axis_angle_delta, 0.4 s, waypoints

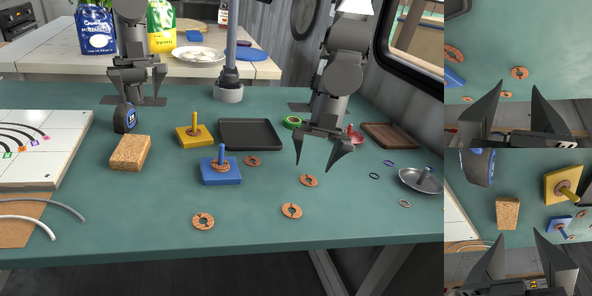R 322 -228 122, 31 11 -94, -25 97 3, 58. L 433 142 45, 34 -14 -93, 39 92 1, 58. Camera 904 -108 391, -83 10 -55, 7 100 7

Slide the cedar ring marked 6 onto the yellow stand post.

right position: 4.2 -5.1 0.0; rotation: -0.10 0.41 -0.91 11.9; gripper: 5.8
left position: 0.0 0.0 0.0
